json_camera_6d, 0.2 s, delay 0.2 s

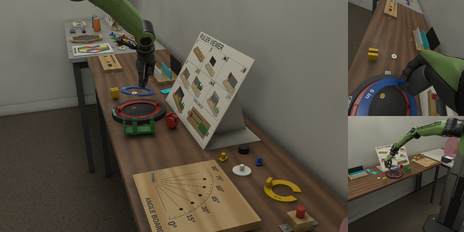R -119 -125 1347, -10 94 33, 13 -32 94, 5, tips 15 35 124, 24 56 125, 6 55 125, -10 40 60. Base. Camera 548, -2 -91 -42
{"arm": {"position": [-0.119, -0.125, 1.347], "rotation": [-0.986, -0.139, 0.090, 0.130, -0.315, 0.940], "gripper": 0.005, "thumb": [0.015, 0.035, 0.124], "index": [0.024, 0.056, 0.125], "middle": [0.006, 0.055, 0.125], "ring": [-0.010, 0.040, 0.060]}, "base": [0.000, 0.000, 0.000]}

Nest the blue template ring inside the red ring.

{"arm": {"position": [-0.115, -0.086, 1.362], "rotation": [-0.975, -0.095, 0.199, 0.221, -0.395, 0.892], "gripper": 0.000, "thumb": [0.017, 0.052, 0.118], "index": [0.022, 0.049, 0.123], "middle": [0.006, 0.047, 0.122], "ring": [-0.010, 0.040, 0.060]}, "base": [0.000, 0.000, 0.000]}
